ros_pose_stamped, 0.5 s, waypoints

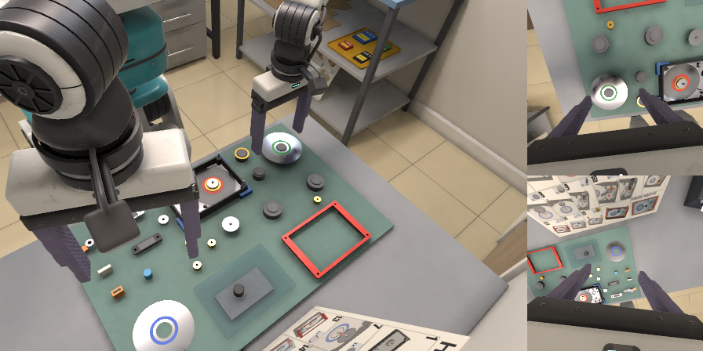R 557 -178 246, 0 0 -100, -43 -90 0, 105. L 399 211 66, 1 0 -100, -5 -100 0, 105. Base. Camera 767 -223 634, -42 46 -78, 66 75 9
right_pose: {position: {x: 0.5572, y: -0.1776, z: 0.2459}, orientation: {x: -0.976, y: 0.218, z: 0.001, w: 0.000}}
right_gripper: {position: 0.1050}
left_pose: {position: {x: 0.3985, y: 0.2108, z: 0.0659}, orientation: {x: 1.000, y: -0.027, z: 0.003, w: 0.001}}
left_gripper: {position: 0.1052}
base: {forward: 0.0000, left: 0.0000, turn_left: 0.000}

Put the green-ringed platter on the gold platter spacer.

right_pose: {position: {x: 0.5574, y: -0.1771, z: 0.2467}, orientation: {x: -0.976, y: 0.218, z: 0.000, w: 0.000}}
left_pose: {position: {x: 0.3990, y: 0.2264, z: 0.0579}, orientation: {x: 1.000, y: -0.025, z: -0.001, w: -0.010}}
base: {forward: -0.0005, left: 0.0000, turn_left: 0.000}
